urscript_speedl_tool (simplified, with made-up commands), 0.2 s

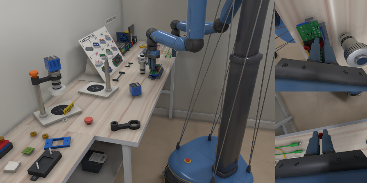R 263 589 1756, 0 100 0, -29 0 -96, 12. L 82 584 1490, 0 100 0, -74 0 68, 12. Base. Camera 646, -1 45 89, 100 2 0

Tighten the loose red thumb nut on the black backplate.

right: speedl(in_tool([0.000, 0.000, 0.000, 0.00, 0.00, 0.00]), a=5)
right: rq_move(255)
left: speedl(in_tool([0.004, -0.001, 0.003, 0.00, 0.00, 0.82]), a=5)
left: rq_move(255)
set_base([0.000, 0.000, 0.00])
